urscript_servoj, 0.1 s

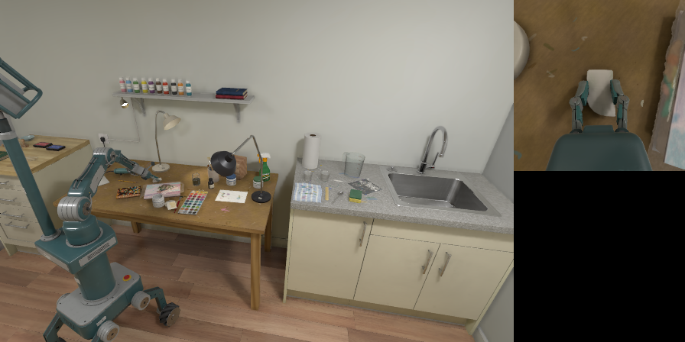R joints -27 65 69 111 -42 111, 708 213 775, 62 -38 -68, -52 -86 1, 32. Base. Camera -539 -1288 1806, 78 41 -47, 47 -88 1
servoj([-0.4744, 1.1274, 1.1963, 1.9292, -0.7320, 1.9356])
rq_move(140)
set_base([0.000, 0.000, 0.0000])

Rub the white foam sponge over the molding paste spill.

servoj([-0.4750, 1.1281, 1.1943, 1.9319, -0.7336, 1.9322])
rq_move(151)
